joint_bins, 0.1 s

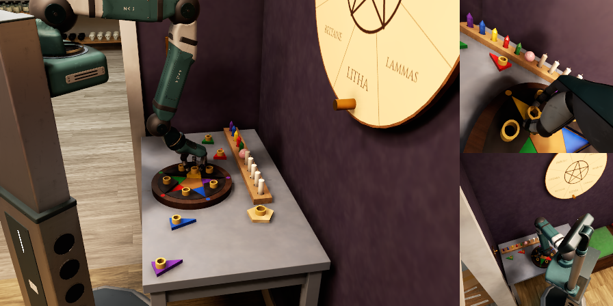R joints 26 86 115 -59 22, 406 -139 41, 15 18 -97, 72 -69 -2, 18, tips 15 23 124, 15 67 125, 7 45 63. Torso joints 895. Base. Camera -519 -1061 782, 68 56 -46, 64 -77 1

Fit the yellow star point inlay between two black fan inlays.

127 127 129 128 129 58 128 125 128 128 133 128 128 128 130 128 128 128 128
